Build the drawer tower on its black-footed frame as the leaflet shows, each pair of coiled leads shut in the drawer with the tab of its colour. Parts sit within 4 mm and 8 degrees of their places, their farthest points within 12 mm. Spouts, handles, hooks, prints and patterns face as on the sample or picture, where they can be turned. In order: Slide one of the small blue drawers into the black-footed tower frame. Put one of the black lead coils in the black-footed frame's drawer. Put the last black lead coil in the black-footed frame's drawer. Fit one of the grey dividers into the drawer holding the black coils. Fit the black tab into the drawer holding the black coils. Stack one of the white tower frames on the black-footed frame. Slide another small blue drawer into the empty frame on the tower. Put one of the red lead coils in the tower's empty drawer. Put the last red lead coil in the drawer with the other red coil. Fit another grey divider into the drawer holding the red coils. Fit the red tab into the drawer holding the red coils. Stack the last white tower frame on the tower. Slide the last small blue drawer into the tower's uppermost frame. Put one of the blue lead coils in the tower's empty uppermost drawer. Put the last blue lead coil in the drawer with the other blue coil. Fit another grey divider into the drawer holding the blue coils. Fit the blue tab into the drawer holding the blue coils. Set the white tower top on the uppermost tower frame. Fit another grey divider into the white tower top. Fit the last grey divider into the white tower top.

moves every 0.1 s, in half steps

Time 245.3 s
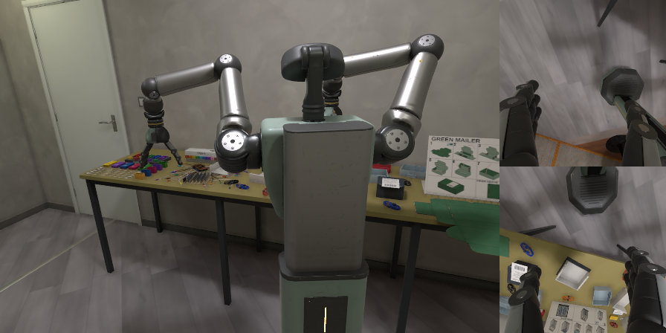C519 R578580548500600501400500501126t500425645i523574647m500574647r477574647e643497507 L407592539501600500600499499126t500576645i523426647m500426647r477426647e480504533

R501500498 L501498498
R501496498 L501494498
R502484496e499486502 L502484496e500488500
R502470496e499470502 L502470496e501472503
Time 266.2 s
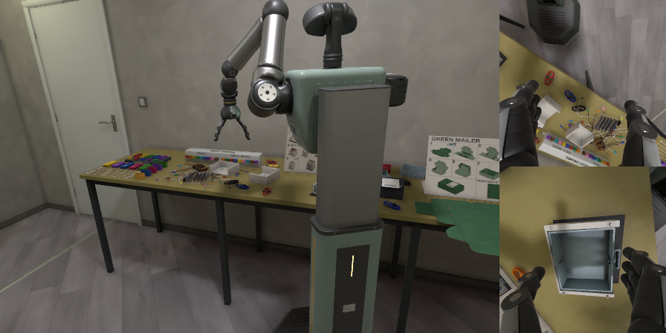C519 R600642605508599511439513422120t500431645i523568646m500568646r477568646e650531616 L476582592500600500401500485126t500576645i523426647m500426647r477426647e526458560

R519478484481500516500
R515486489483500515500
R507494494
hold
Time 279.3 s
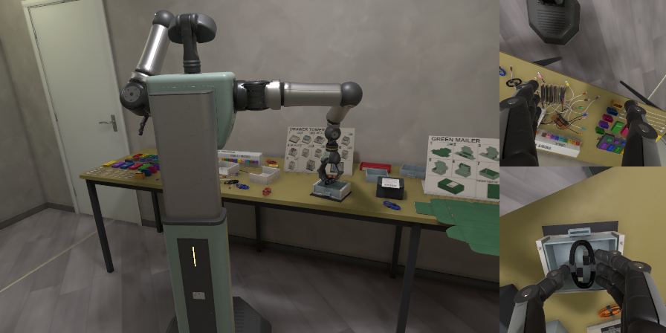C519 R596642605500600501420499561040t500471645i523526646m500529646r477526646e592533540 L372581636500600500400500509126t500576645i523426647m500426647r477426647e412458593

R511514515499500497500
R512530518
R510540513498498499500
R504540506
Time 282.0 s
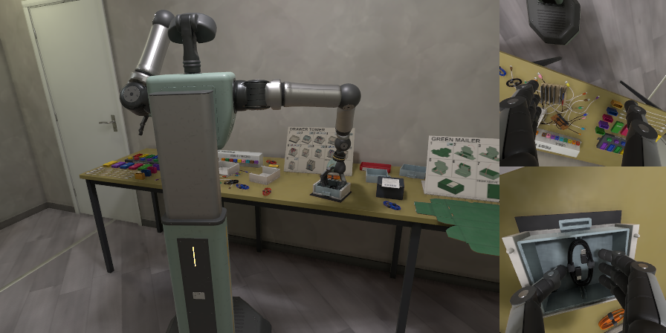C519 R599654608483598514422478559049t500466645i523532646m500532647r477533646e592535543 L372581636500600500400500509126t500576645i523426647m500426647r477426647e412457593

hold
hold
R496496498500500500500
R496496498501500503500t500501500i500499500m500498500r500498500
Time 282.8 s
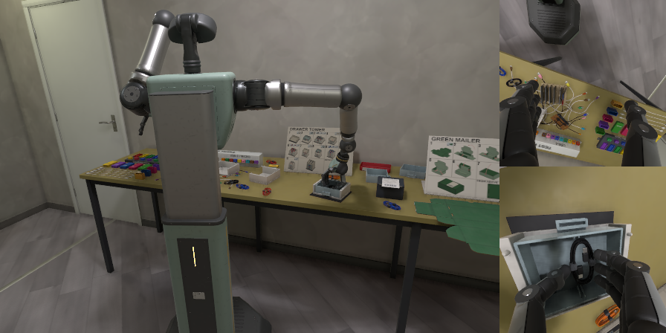C519 R598653609475595520425468558033t500474645i523524646m500524647r477523647e592535541 L373581636500600500400500509126t500576645i523426647m500426647r477426647e412458593

R489500506502500501500t500500501i500501500m500499500r500499500
R489500506t500502500i500498500m500498500r500497500
R492500503t500501500i500499500m500499500r500499500
R494500500t500503499i500498500m500499500r500498499
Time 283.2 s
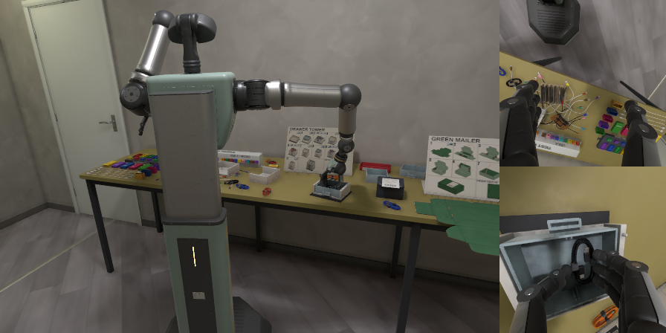C519 R597654611475595520425468557031t500474645i523524647m500523647r477523647e592535542 L372581636500600500400500509126t500576645i523426647m500426647r477426647e412458593

Rt500502500m500499500r500498500
Rt500501500r500499500
Rt500502500i500499500r500499500
Rt500501500m500499500r500499500 L496500498
hold
Rt500502500i500499500m500499500r500499500
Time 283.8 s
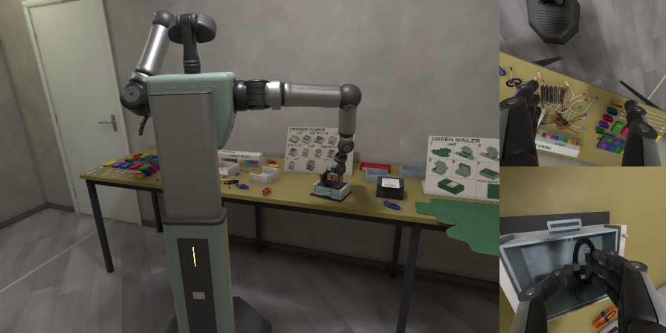C519 R597654610475595520425468557028t500476645i523523646m500522647r477521647e592535542 L372581636500600500400500509126t500576645i523426647m500426647r477426647e412458594

Rm500499500
R496496500r500499500
R494496504t500502500i500499500m500499500
R494498504t500499500i500501500m500501500
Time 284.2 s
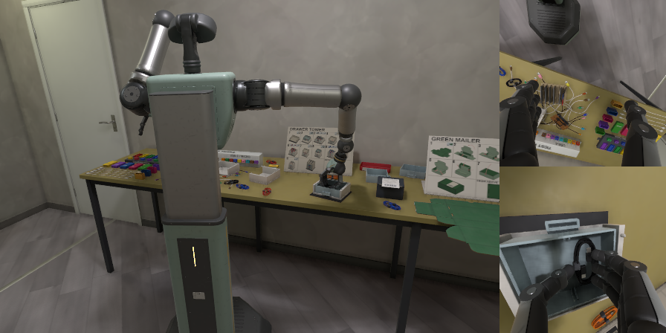C519 R596654611475595520425468557025t500478645i523522646m500521646r477520647e592535542 L372581636500600500400500509126t500576645i523426647m500426647r477426647e412458593

R493498501t500500501i500498500m500499500r500501500
R494498500t500499500
R496496498
R502490496498500495500
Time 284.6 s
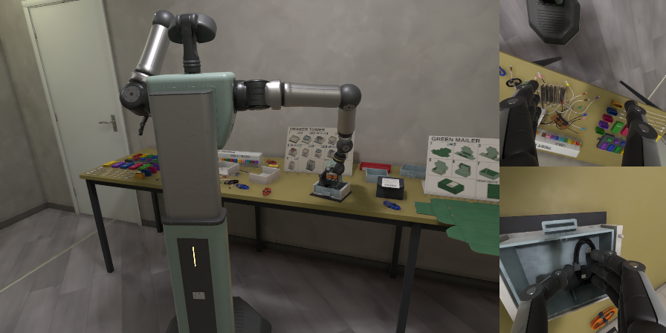C519 R595653611475595520425468558025t500477645i523520646m500520646r477521647e592535542 L372581636500600500400500509126t500576645i523426647m500426647r477426647e412458593

R507480494493500491500
R504470495487500484500
R496464498483500478500t500501500
R485462500482500475500
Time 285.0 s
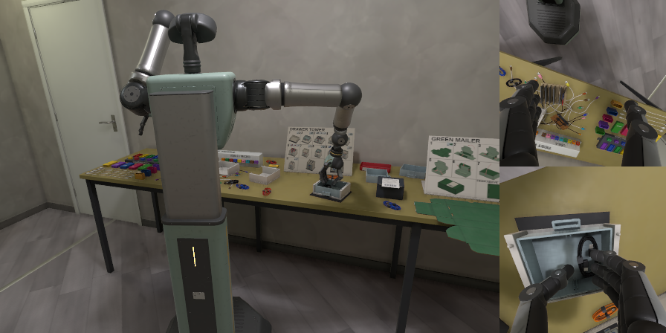C519 R596647610488599511422484560025t500478645i523520646m500520646r477521647e592534542 L372581636500600500400500509126t500576645i523426647m500426647r477426647e412458593

R474464500481500477500
R472470499484500481500
R477480499491500485500
R487490499495500491500
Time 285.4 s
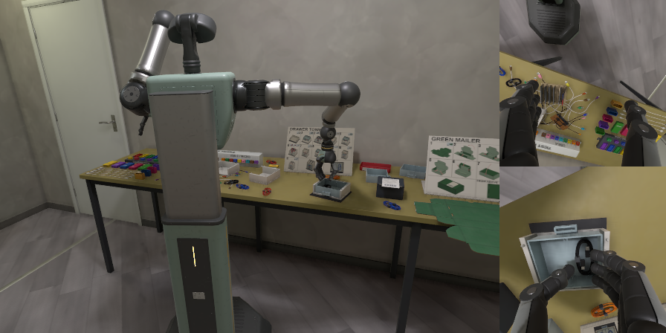C519 R592642610501600501421500561024t500478645i523520646m500520646r477521647e592534545 L372582636500600500400500509126t500576645i523426647m500426647r477426647e412458593

R494496498
hold
hold
hold
R479496504500502500500t500498500i500502500m500502500r500502500
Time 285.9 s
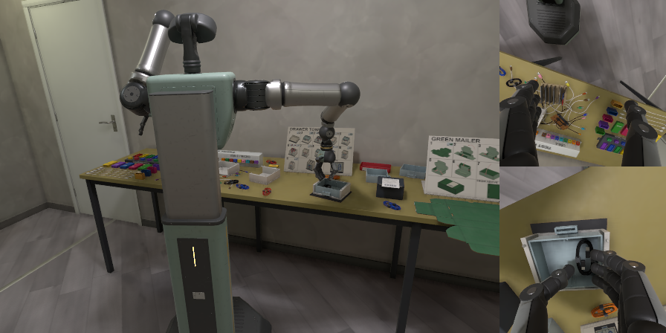C519 R592642610502600500421501561024t500478645i523520646m500520646r477521647e592534546 L372581636500600500400500509126t500576645i523426647m500426647r477426647e412458593

R458494513500506500500t500494500i500506500m500506500r500505500
R432492524502510501500t500491500i500509500m500509500r500508500e500496532
R412492529502512501500t500489500i500511500m500511500r500510500e495494548
R402490533500512500500t500488500i500511500m500511500r500511500
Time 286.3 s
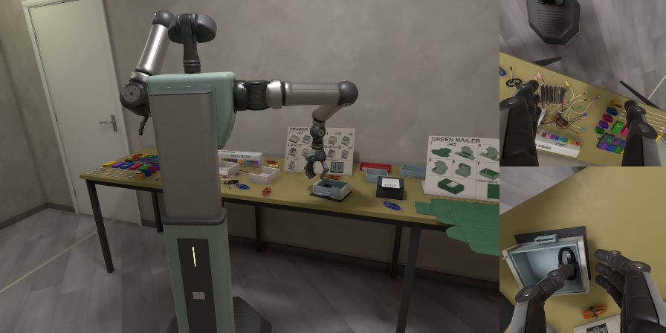C519 R579641615501600501425500566040t500471645i523528646m500528647r477528647e591533552 L372581636500600500400500509126t500576645i523426647m500426647r477426647e412457594

R398490534499514502500i500508500m500508500
R398492534499514502500r500505500
R398492534500514500500
R397492535500514500500
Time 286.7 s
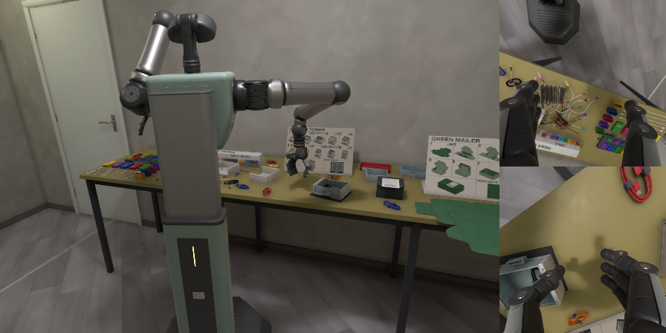C519 R557640623501600500432501573055t500463645i523536646m500536646r477536647e588534566 L372581636500600500400500509126t500576645i523426647m500426647r477426647e412457594

R397494535499514502500e467502586
R397496535500514500500e462500586
R398496534500514500500e458506582
R398496534500514500500e448510585
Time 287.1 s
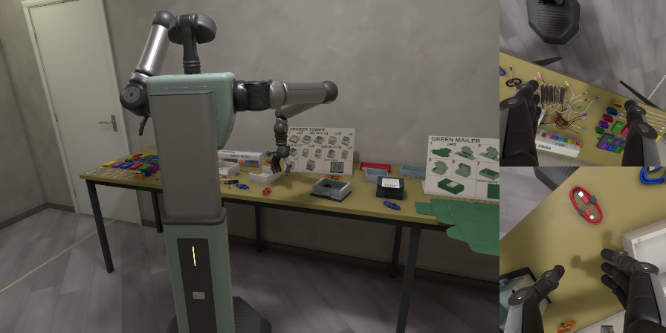C519 R535639631501600500440501580056t500462645i523536646m500536646r477536647e580535585 L372582636500600500400500509126t500576645i523426647m500426647r477426647e413458593

R398498534502514501500e443510580
R398500534502514501500e434510581
R399500534499514502500
R398504534499514502500
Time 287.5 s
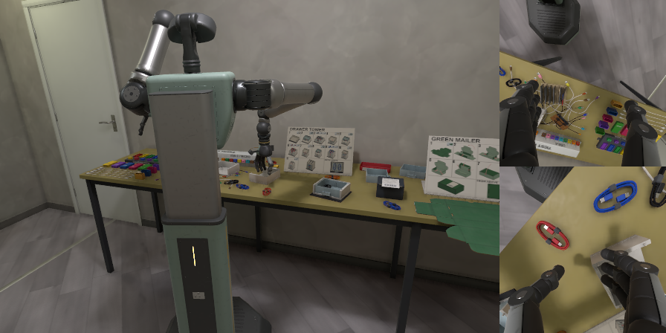C519 R513639639501600500449500586056t500462645i523536646m500536646r477536647e567537602 L372582636500600500400500509126t500576645i523426647m500426647r477426647e413457593

R398510534500514500500
R399512534502514501500
R400516532502514501500e415518554
R401518535502514501500e408518551
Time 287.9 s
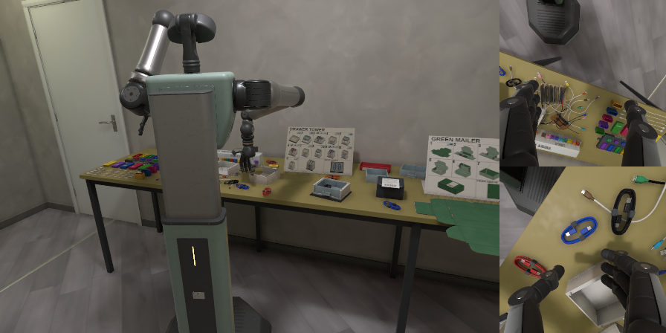C519 R491642647500600500459500591056t500462645i523536646m500536646r477536647e549541615 L372582636500600500400500509126t500576645i523426647m500426647r477426647e413457593

R402520533500514500500e407522542
R405520532500514500500e406522535
R410518530502512501500
R430514523502510501500
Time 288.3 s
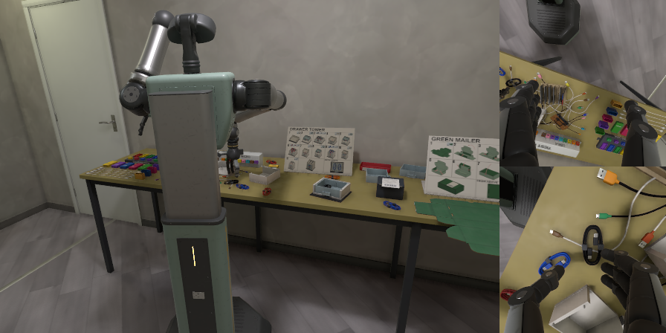C519 R470647655500600500468500595056t500462645i523536646m500536646r477536647e529546623 L372582636500600500400500509126t500576645i523426647m500426647r477426647e413458593

R451508514502506501500
R475502507
hold
hold
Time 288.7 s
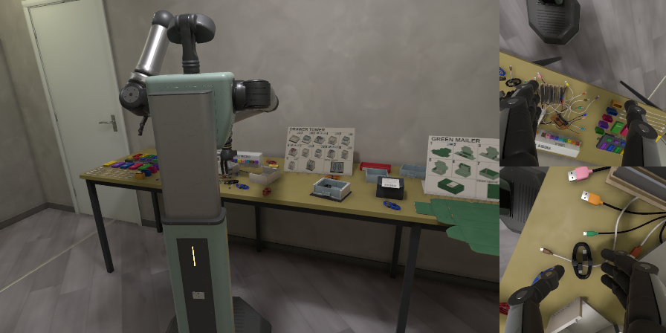C519 R463648657500600500471500596056t500462645i523536646m500536646r477536647e522547625 L372582636500600500400500509126t500576645i523426647m500426647r477426647e413457593

hold
R501498498500502500500
R501498498
R501498498500500500500
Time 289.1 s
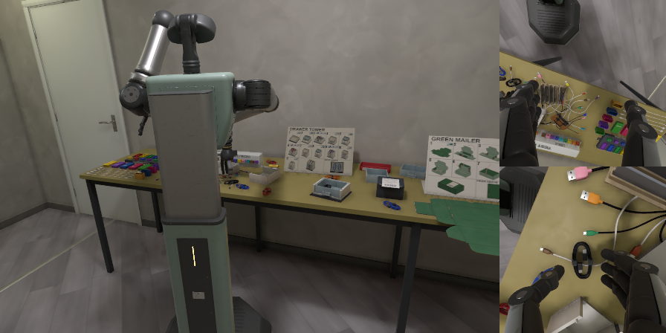C519 R463648657500600500472500596056t500462645i523536646m500536646r477536647e522548625 L372582636500600500400500509126t500576645i523426647m500426647r477426647e413457593

hold
R503502497
R509512499500502500500
R515524500500504500500
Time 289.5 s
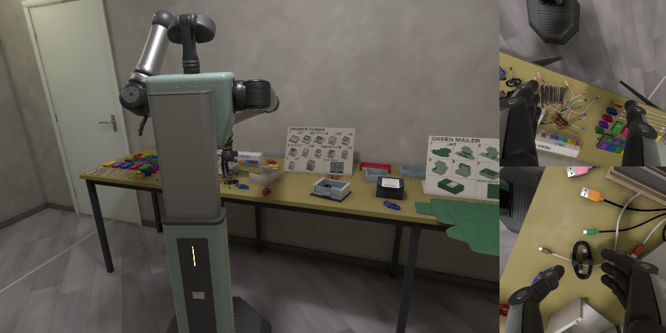C519 R464650657500600500472500596056t500462645i523536646m500536646r477536647e522548624 L372582636500600500400500509126t500576645i523426647m500426647r477426647e413457593

R515534500500504500500
R511538500500504500500
R507532499
R503524497
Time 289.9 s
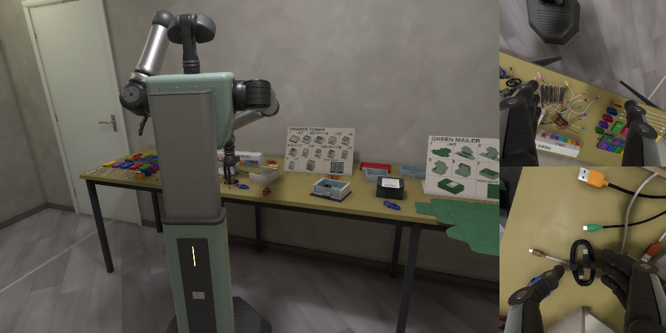C519 R466658658500600499474500597056t500462645i523536646m500536646r477536647e522553623 L372582636500600500400500509126t500576645i523426647m500426647r477426647e413457593

R501512498503500499500
hold
R499498497
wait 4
R501498498
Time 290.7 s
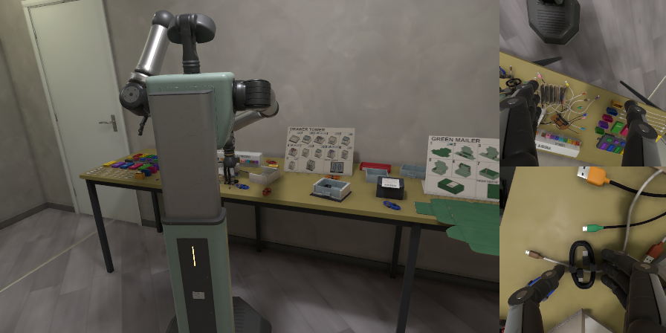C519 R466659658501600500474500597056t500462645i523536646m500536646r477536647e522554623 L372582636500600500400500509126t500576645i523426647m500426647r477426647e413457593

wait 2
Rt500504500i500497500m500497500r500496500
Rt500507500i500493500m500493500r500493500
Rt500510500i500490500m500490500r500490500
Rt500504500i500498500m500498500r500498500
Rt500513497i500494499m500494499r500493499
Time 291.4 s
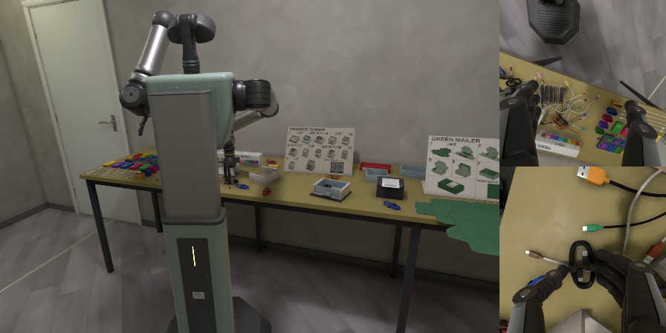C519 R466659658501600500474500597043t500469645i523529647m500530647r477528647e522554623 L372582636500600500400500509126t500576645i523426647m500426647r477426647e413457593

Rt500522493i500490497m500488497r500490497
R503490497t500526491i500487497m500485496r500486496
R503472497t500522492i500489497r500488496
R514452493500498500500i500488498m500484497r500487497e523468503
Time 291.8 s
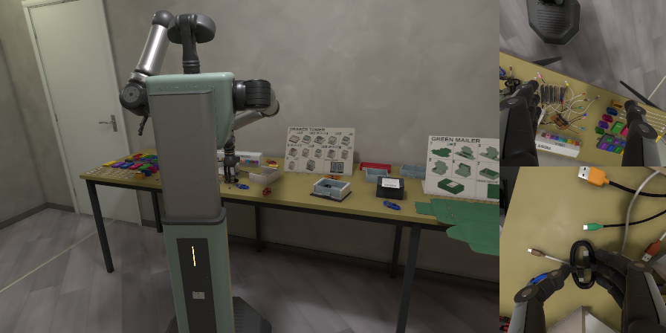C519 R467656658501600500474500597040t500472644i523527646m500529646r477527646e523552623 L372582636500600500400500509126t500576645i523426647m500426647r477426647e413457593

R534434486500494500500t500521493i500489498m500485497r500488497e546454499
R557430476500490500500t500520494i500490498m500486497
R573436469500490500500t500519494r500489498
R584452465497490501500t500518495i500491498m500487497r500490498
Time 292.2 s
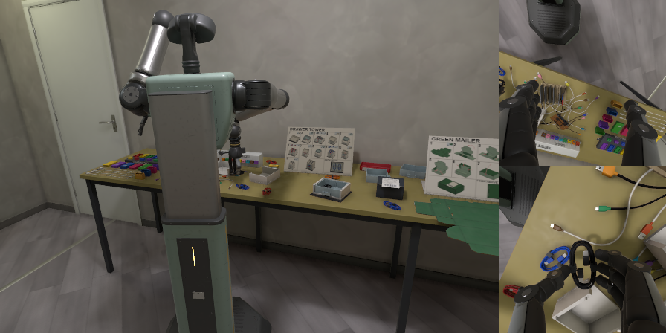C519 R478643653501600501469499595040t500472644i523527646m500529647r477527646e537543621 L372582636500600500400500509126t500576645i523426647m500426647r477426647e413458593

R591464462497488501500
R595478459498486499500t500517495i500492498e585478455
R595486459501484498500m500488497r500491498e581478451
R595492459500484500500t500516495e579482444
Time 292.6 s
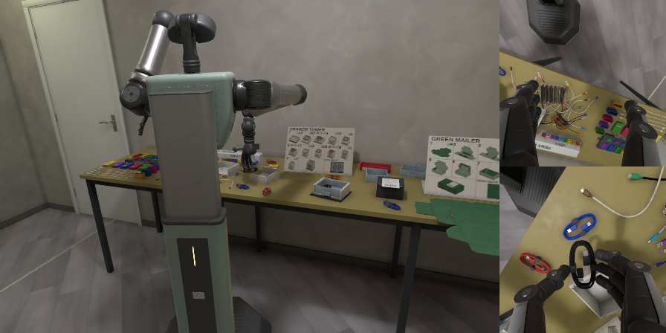C519 R498637645500600501459499591040t500471645i523527646m500529647r477527646e556538611 L372581636500600500400500509126t500576645i523426647m500426647r477426647e413457593

R597496458498486499500
R595498459498486499500i500493498
R595500457500486500500
R597498458500486500500
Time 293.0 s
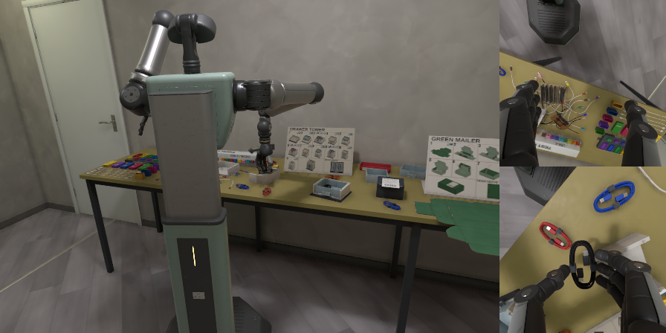C519 R519637636500600500449500586040t500471645i523527646m500529646r477527646e572536596 L372581636500600500400500509126t500576645i523426647m500426647r477426647e413457593

R597498460499488497500e554488427
R594498461499488497500e547486427
R595498459500486500500e543492421
R593498458500486500500e541492415
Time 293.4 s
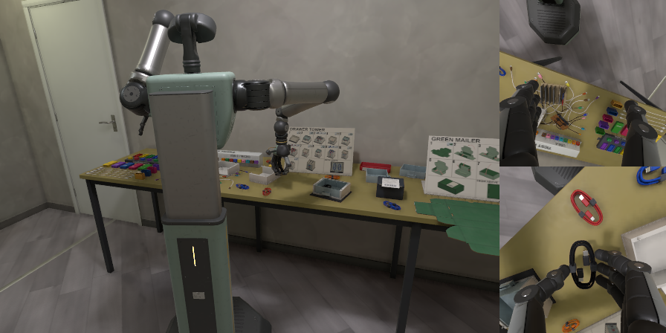C519 R540637628500600500441500581040t500471645i523527646m500529646r477527646e583534578 L372582636500600500400500509126t500576645i523426647m500426647r477426647e413457593

R595498457501488498500
R594496461501488498500
R595498459498486499500
R594498461498486499500
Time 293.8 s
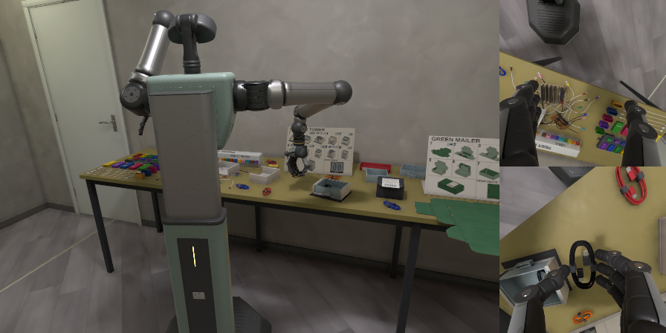C519 R561637618500600500433500574040t500471645i523527646m500529646r477527646e590533559 L372581636500600500400500509126t500576645i523426647m500426647r477426647e413458593

R594500461501484498500
R593502458501484498500
R595506457501486498500
R592512460500488500500
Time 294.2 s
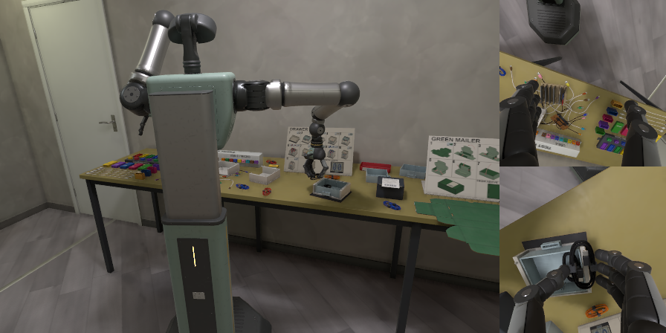C519 R582638610501600500425500567040t500471645i523527646m500529646r477527646e592533545 L372581636500600500400500509126t500576645i523426647m500426647r477426647e412458593

R590516461500490500500
R574516468501490498500
R550510477499492497500
R529506486
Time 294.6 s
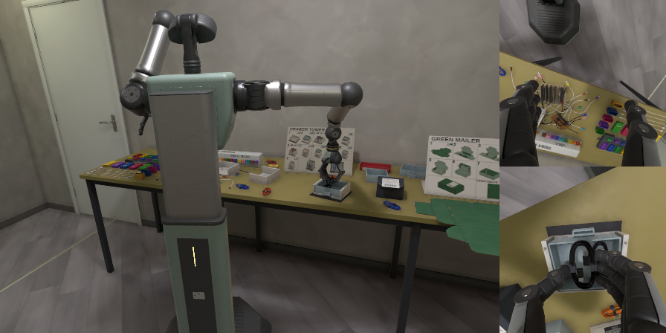C519 R598642603501600500421501561040t500471645i523527646m500529646r477527646e592533539 L372581636500600500400500509126t500576645i523426647m500426647r477426647e412458593

R511502494
hold
hold
hold
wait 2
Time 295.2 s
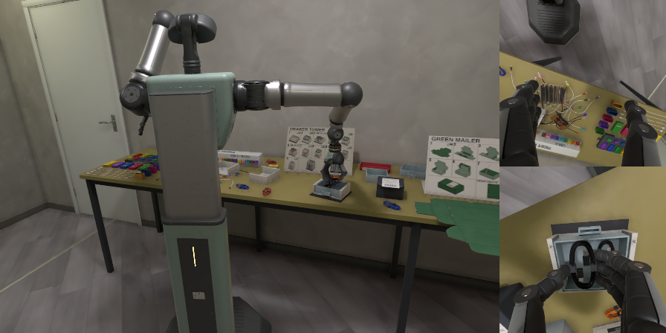C519 R600643602501600500421501561040t500471645i523527646m500529646r477527646e592534539 L372581636500600500400500509126t500576645i523426647m500426647r477426647e412458593

hold
R496496498
R496496500502500501500
hold
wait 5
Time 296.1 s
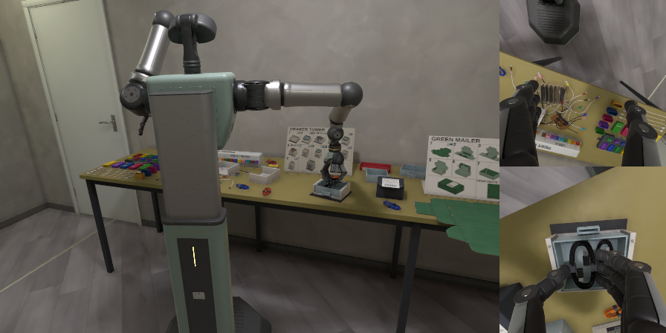C519 R600643603501600501421500561040t500471645i523527646m500529646r477527646e592533539 L372581636500600500400500509126t500576645i523426647m500426647r477426647e412458593

R508506506503500503500
R518516514507500509500
R516530513
R508540506503500503500
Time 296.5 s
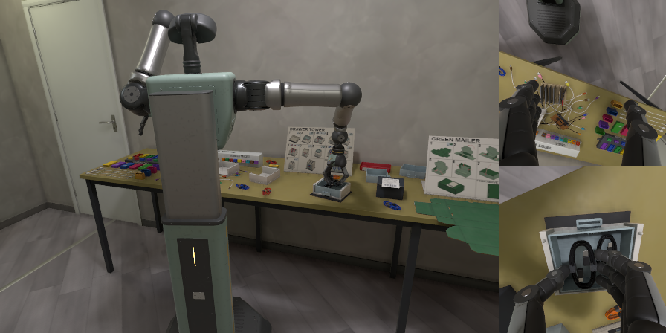C519 R603648605496600504421495561040t500471645i523527646m500529646r477527646e592534541 L372581636500600500400500509126t500576645i523426647m500426647r477426647e412458593

R500534500
R498522499
R496508498
R497502497
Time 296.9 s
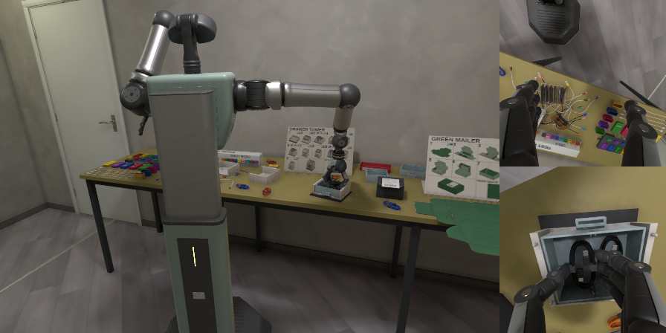C519 R603652606496600504421494561040t500471645i523527646m500529646r477527646e592535544 L372581636500600500400500509126t500576645i523426647m500426647r477426647e412458593

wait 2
Rt500512497i500494499m500491498r500494499
Rt500504500i500498500m500497500r500498500
Rt500499500i500501500m500501500r500501500
hold
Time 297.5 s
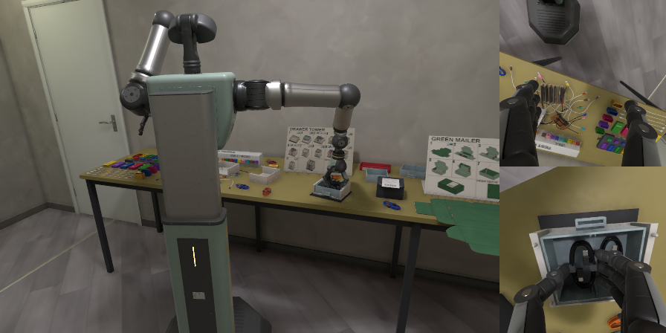C519 R603652606496600504421494561042t500470645i523527646m500530647r477528647e592535544 L372581636500600500400500509126t500576645i523426647m500426647r477426647e412458593

Ri500501500m500501500r500501500
Rt500499500i500501500m500501500r500501500
Rt500498500i500502500m500502500r500502500
Ri500502500
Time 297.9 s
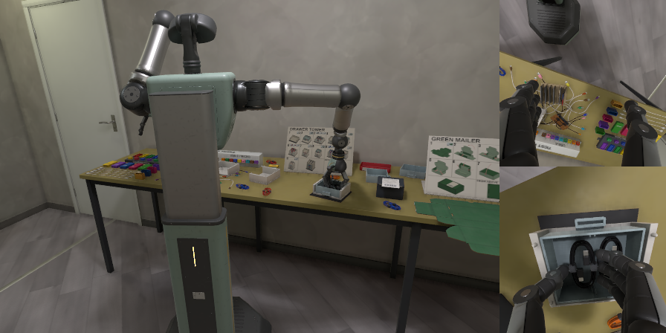C519 R603652606496600504421494561045t500469645i523529646m500532647r477529647e592535544 L372581636500600500400500509126t500576645i523426647m500426647r477426647e412458593

Rt500498500
Rm500499500
R498496499t500498500
R492490503502498501500
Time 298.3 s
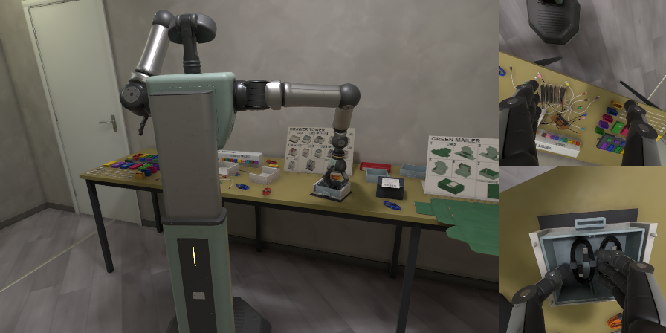C519 R603652606496600504421494561046t500468645i523530646m500532647r477530647e592535544 L372581636500600500400500509126t500576645i523426647m500426647r477426647e412458593

R484486508
R478486512503500503500i500501500r500501500
R474492515503500503500
R478496512503500503500
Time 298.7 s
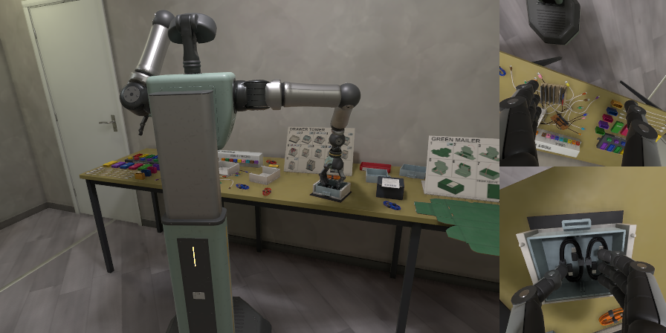C519 R598650609494600506421491560047t500467645i523531646m500531647r477531647e592535544 L372581636500600500400500509126t500576645i523426647m500426647r477426647e412458593

R484496508503500503500i500501500
R490496504
hold
hold
hold
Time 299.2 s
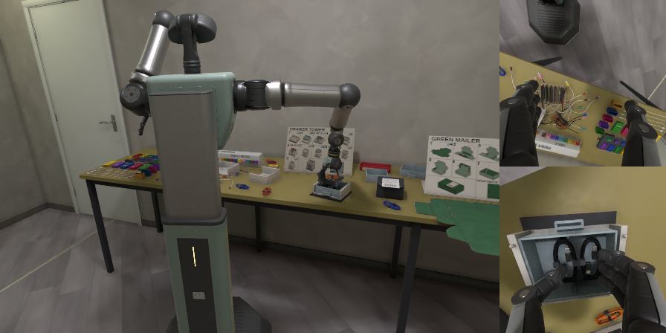C519 R597650610493599507421490560047t500467645i523531646m500531647r477531647e592535544 L372581636500600500400500509126t500576645i523426647m500426647r477426647e412458593

R499504497
R502510496500502500500
R502510496
R501506498
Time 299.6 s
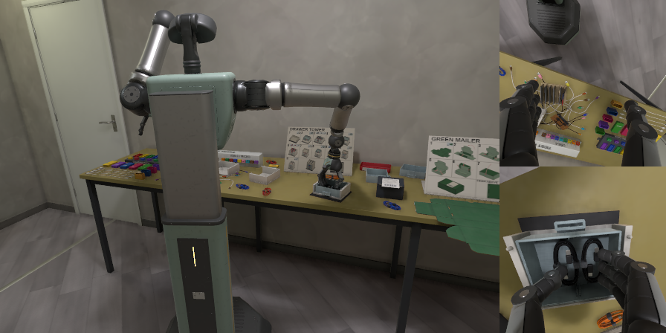C519 R597652610492599507421490561047t500467645i523531646m500531647r477531647e592535545 L372581636500600500400500509126t500576645i523426647m500426647r477426647e412458593

R503500497
R508498492
R509500489
R509498489
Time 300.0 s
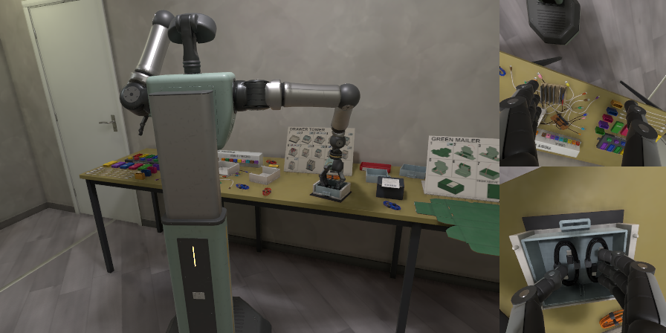C519 R599652608493599507421490561046t500468645i523531646m500531647r477531647e592535545 L372581636500600500400500509126t500576645i523426647m500426647r477426647e412458593

R509498489
R508498490t500498501
R505498493
hold
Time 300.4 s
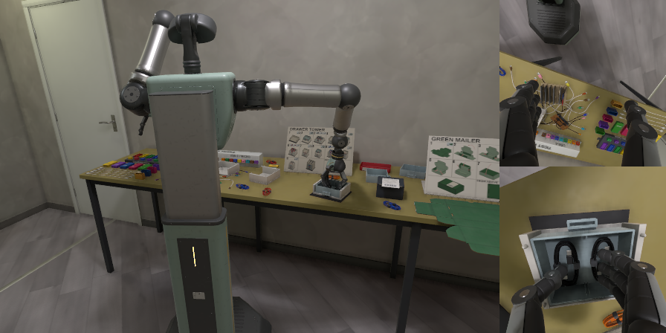C519 R601652607493599507421490561047t500467645i523531646m500531647r477531647e592535544 L372581636500600500400500509126t500576645i523426647m500426647r477426647e412458593

R499494497
R499486497
R494468498
R487452495499500497500t500500499
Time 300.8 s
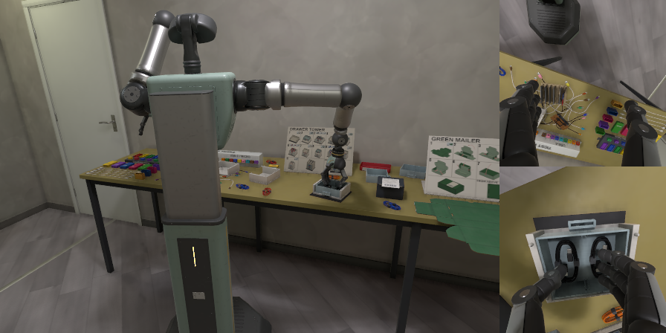C519 R600648607493599507421490561048t500466646i523531646m500531647r477531647e592535542 L372581636500600500400500509126t500576645i523426647m500426647r477426647e412458593

R475452488493500491500
R465466481489500485500
R473480487492500488500
hold
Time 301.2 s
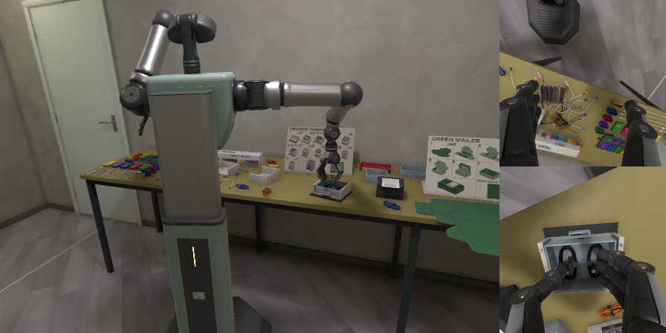C519 R595642604501600501421500561047t500466645i523531646m500531647r477531647e592533539 L372581636500600500400500509126t500576645i523426647m500426647r477426647e412458593

hold
hold
hold
hold
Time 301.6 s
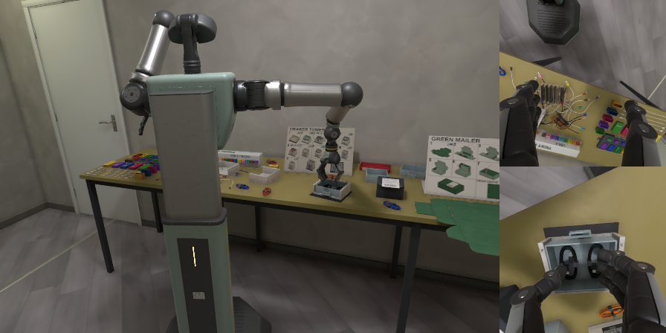C519 R595642604501600501421500561048t500466645i523531646m500531647r477531647e592533539 L372581636500600500400500509126t500576645i523426647m500426647r477426647e412458593

hold
hold
R481498505t500501500i500499500m500498500r500498500
R461498512500498500500t500505500i500495500m500494500r500495500
